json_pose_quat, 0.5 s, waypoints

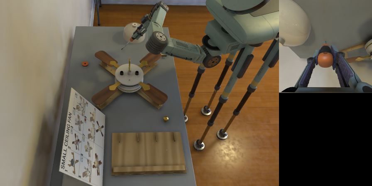R 516 -415 918, 59 -16 -79, 26 97 0, 31. Base. Camera 1072 823 2042, -27 -54 -79, -92 39 5
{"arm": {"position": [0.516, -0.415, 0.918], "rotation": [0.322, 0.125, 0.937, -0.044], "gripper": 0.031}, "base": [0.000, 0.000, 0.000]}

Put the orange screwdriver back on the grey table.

{"arm": {"position": [0.490, -0.407, 0.881], "rotation": [0.267, 0.128, 0.954, -0.033], "gripper": 0.029}}
